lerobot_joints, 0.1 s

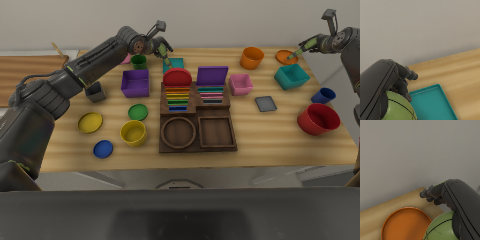R joints 64 48 -52 40 68 -40 43, 687 -527 51, 39 37 -84, 69 -72 1, 96, tips 15 -12 123, 21 104 125, 4 107 125, -12 107 122, -28 105 102. L joints 65 24 -68 72 57 -45 58, 651 28 48, 1 -55 -84, -100 -2 0, 71, tips 15 12 123, 15 -104 124, 6 -44 74, -10 -40 67, -21 -39 59. Torso joints 407. Base. Head -1 61. Camera 90 -3 508, 49 -1 -87, -1 -100 0
{"right_j1.pos": 63.7, "right_j2.pos": 48.2, "right_j3.pos": -51.8, "right_j4.pos": 40.1, "right_j5.pos": 68.4, "right_j6.pos": -39.8, "right_j7.pos": 42.5, "right_grip.pos": 100, "right_thumb_x.pos": 15.3, "right_thumb_y.pos": -12.1, "right_thumb_z.pos": 123.0, "right_index_x.pos": 21.2, "right_index_y.pos": 103.9, "right_index_z.pos": 124.8, "right_middle_x.pos": 4.1, "right_middle_y.pos": 106.6, "right_middle_z.pos": 125.4, "right_ring_x.pos": -12.1, "right_ring_y.pos": 107.2, "right_ring_z.pos": 121.8, "right_little_x.pos": -27.8, "right_little_y.pos": 104.6, "right_little_z.pos": 101.9, "left_j1.pos": 65.4, "left_j2.pos": 24.1, "left_j3.pos": -68.4, "left_j4.pos": 71.6, "left_j5.pos": 56.9, "left_j6.pos": -44.9, "left_j7.pos": 58.4, "left_grip.pos": 74, "left_thumb_x.pos": 15.1, "left_thumb_y.pos": 12.3, "left_thumb_z.pos": 123.0, "left_index_x.pos": 15.3, "left_index_y.pos": -103.6, "left_index_z.pos": 124.4, "left_middle_x.pos": 6.0, "left_middle_y.pos": -43.8, "left_middle_z.pos": 74.4, "left_ring_x.pos": -9.6, "left_ring_y.pos": -39.7, "left_ring_z.pos": 66.5, "left_little_x.pos": -20.9, "left_little_y.pos": -38.7, "left_little_z.pos": 59.4, "t1.pos": 407.4, "forward.pos": 0.0, "left.pos": 0.0, "turn_left.pos": 0.0, "pan.pos": -0.8, "tilt.pos": 60.8}

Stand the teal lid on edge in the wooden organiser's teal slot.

{"right_j1.pos": 63.8, "right_j2.pos": 48.2, "right_j3.pos": -51.8, "right_j4.pos": 40.1, "right_j5.pos": 68.4, "right_j6.pos": -39.8, "right_j7.pos": 42.5, "right_grip.pos": 100, "right_thumb_x.pos": 15.3, "right_thumb_y.pos": -12.2, "right_thumb_z.pos": 123.3, "right_index_x.pos": 21.3, "right_index_y.pos": 105.2, "right_index_z.pos": 124.2, "right_middle_x.pos": 4.1, "right_middle_y.pos": 105.9, "right_middle_z.pos": 125.7, "right_ring_x.pos": -12.2, "right_ring_y.pos": 107.3, "right_ring_z.pos": 121.7, "right_little_x.pos": -27.8, "right_little_y.pos": 104.9, "right_little_z.pos": 101.9, "left_j1.pos": 63.4, "left_j2.pos": 23.2, "left_j3.pos": -68.6, "left_j4.pos": 70.0, "left_j5.pos": 55.6, "left_j6.pos": -42.7, "left_j7.pos": 58.1, "left_grip.pos": 74, "left_thumb_x.pos": 15.0, "left_thumb_y.pos": 12.0, "left_thumb_z.pos": 123.1, "left_index_x.pos": 16.1, "left_index_y.pos": -105.7, "left_index_z.pos": 124.2, "left_middle_x.pos": 6.0, "left_middle_y.pos": -43.8, "left_middle_z.pos": 74.3, "left_ring_x.pos": -9.7, "left_ring_y.pos": -39.9, "left_ring_z.pos": 66.5, "left_little_x.pos": -20.5, "left_little_y.pos": -38.6, "left_little_z.pos": 60.1, "t1.pos": 407.4, "forward.pos": -0.1, "left.pos": -0.1, "turn_left.pos": 0.0, "pan.pos": -0.6, "tilt.pos": 60.8}
